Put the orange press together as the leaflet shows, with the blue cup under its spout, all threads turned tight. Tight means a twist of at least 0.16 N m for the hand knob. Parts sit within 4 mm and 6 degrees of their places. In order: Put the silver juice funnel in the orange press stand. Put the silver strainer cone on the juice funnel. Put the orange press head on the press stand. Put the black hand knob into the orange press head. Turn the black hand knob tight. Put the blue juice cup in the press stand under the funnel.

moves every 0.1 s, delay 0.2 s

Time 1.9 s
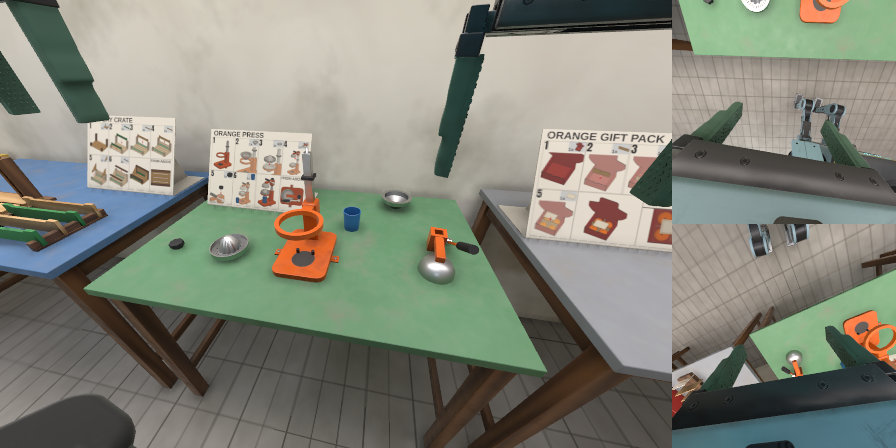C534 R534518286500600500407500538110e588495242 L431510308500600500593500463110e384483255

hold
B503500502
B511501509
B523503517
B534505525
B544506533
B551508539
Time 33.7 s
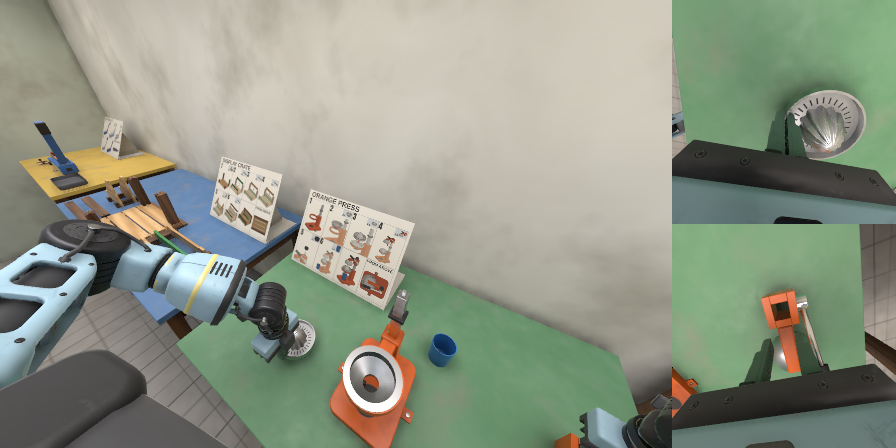C534 R609644269500600500575500434031e635568199 L462658325500600500553500585002e399562315

L520459486500510500500
L523459483500512500500
L525459482500512500500
L525459482500512500500e518480507
L526462480500513500500e522478508
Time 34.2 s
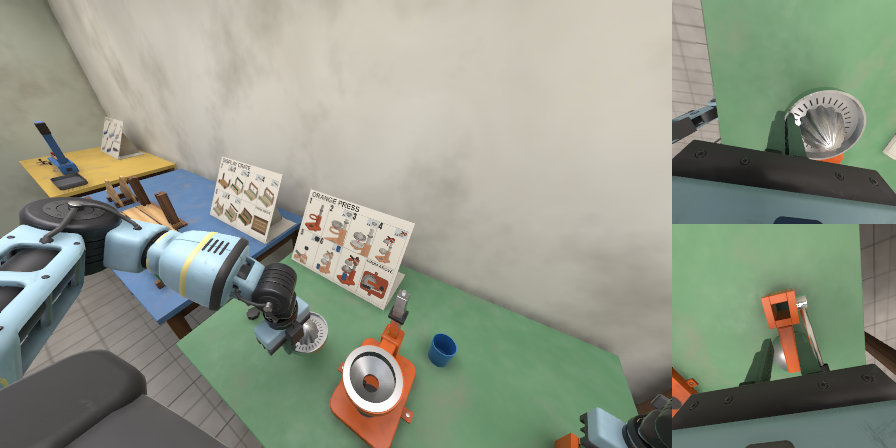C534 R609644269500600500575500434031e635568199 L472637318500600500566500575002e400553317

L529466479499514500500
L530476478499515500500
L529484478500514500500
L523493482500511500500
L516497489500508499500
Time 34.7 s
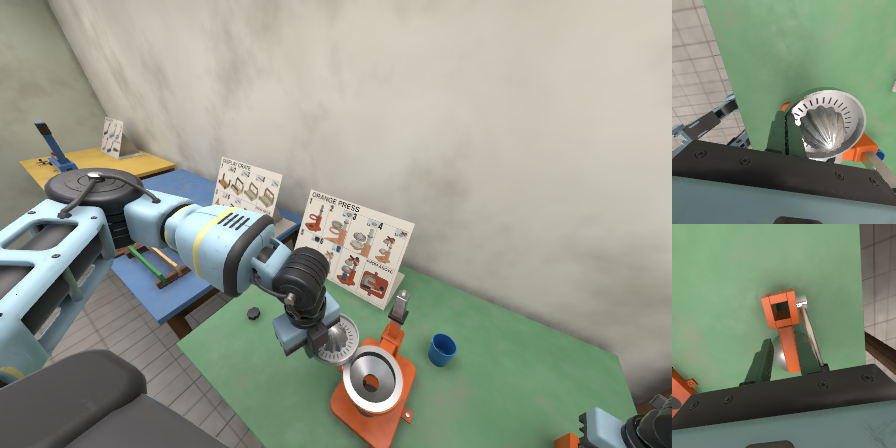C534 R609645269500600500575500434031e635568200 L488620306499600500584501554002e417543322

L507500495
hold
L500500500
hold
hold
hold
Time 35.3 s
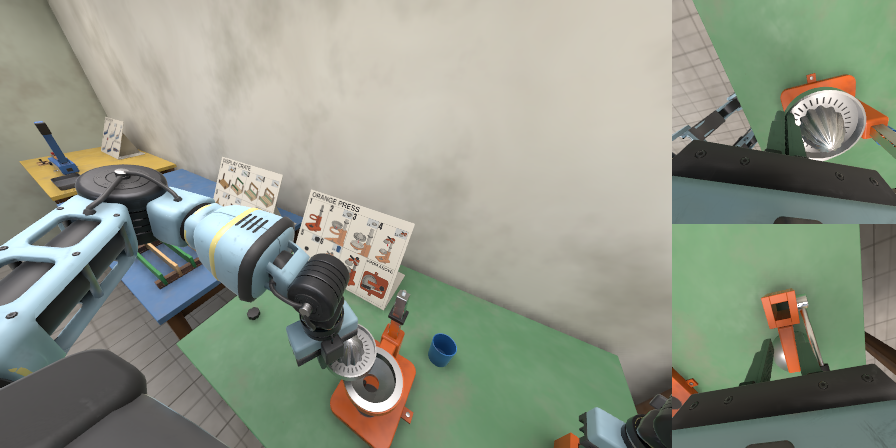C534 R609645269500600500575500434031e635568200 L493619303500600500588500548002e422543323

hold
L507501495501500499500
L515502489501500498500e516499503
L523503483502500497500e527500503
L526504481502500496500e528503503
L520508485502500495500
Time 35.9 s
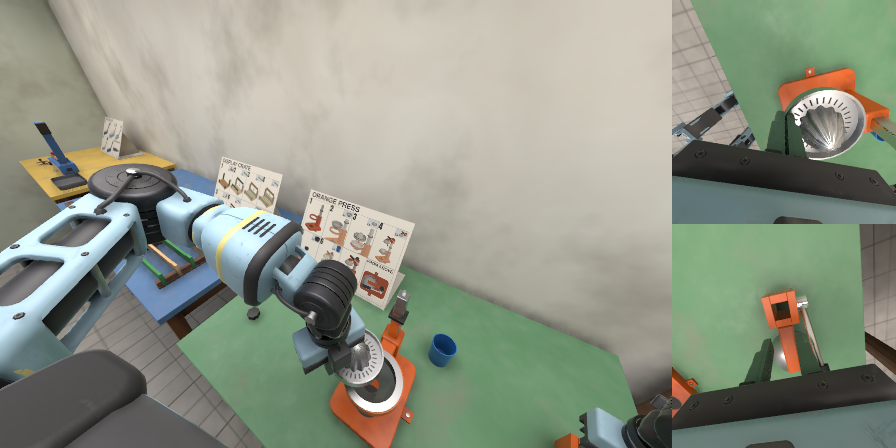C534 R609644269500600500575500434031e635568200 L499620299502600502588497548002e428543324

L510512492502500495500
L503510497
L500508499
L500505499499500502500
L500503499498500504500
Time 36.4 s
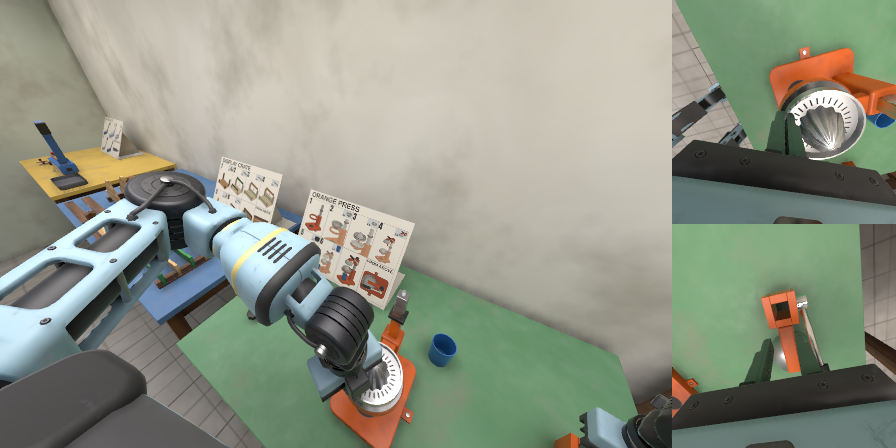C534 R609644269500600500575500434031e635568199 L504625295508600504588491547002e434547325

L500502501497500505500
L501502501497500506500
hold
hold
hold
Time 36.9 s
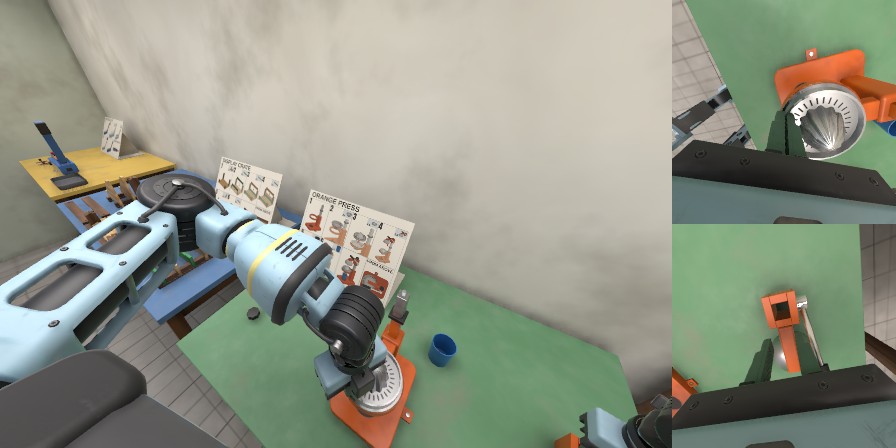C534 R609644269500600500575500434031e635568199 L505626295500600500588500548002e438548325

L500500500500500500514
hold
L500500500
hold
hold
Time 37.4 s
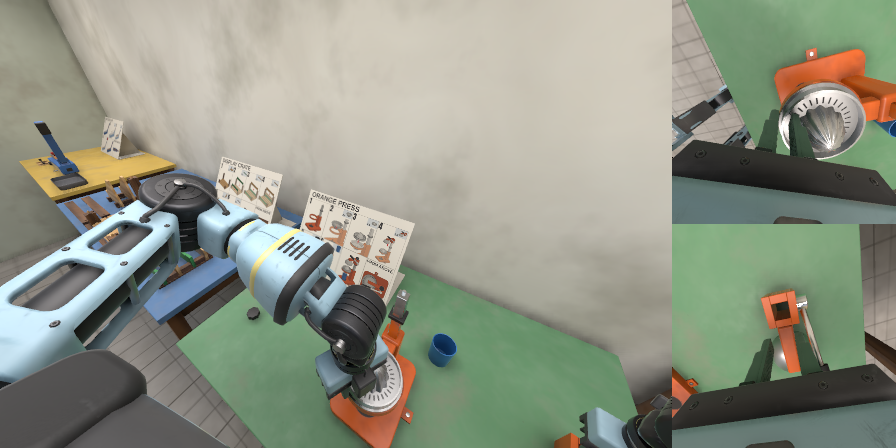C534 R609644269500600500575500434031e635568200 L505626295500600500588500548016e438548325

hold
R501506499500501500500 L500490500
R501512497 L500479500
R501517497500501500500e499502502 L499468501500499500500
R501519498 L496460503500496500519
R500516500 L488459506500490500500e480474496
R499513499 L480465510500482500532e473477494
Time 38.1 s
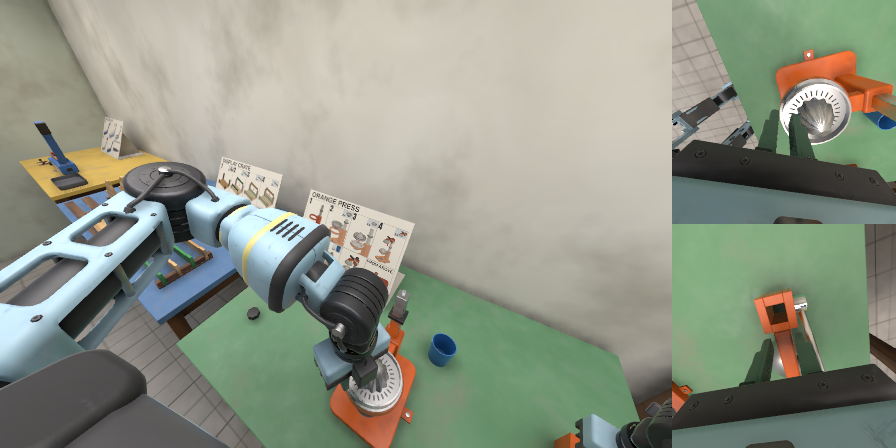C534 R610650268500600500574500433031e634569200 L504616295500600500587500549016e436543325

R500506500 L472484515500473501500e464490495
L466504520499466501500e460502494
L463516522499464501500
L464518523500463500500
L464521522500463500500
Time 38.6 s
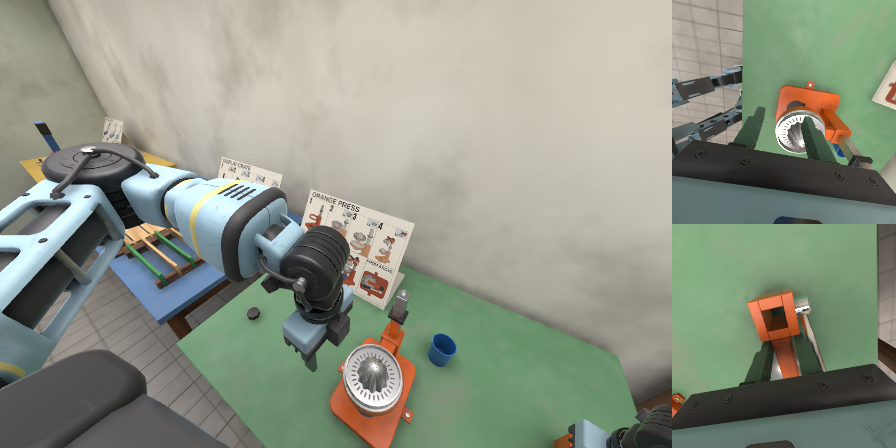C534 R610655268500600500574500433031e634571201 L488607304500600500549500587052e415536321

L464521523500464501500
L464520524500464501500e465511485
L464520523500463501500e468510484
L466520525501463500500e469510483
L468520527501464500500
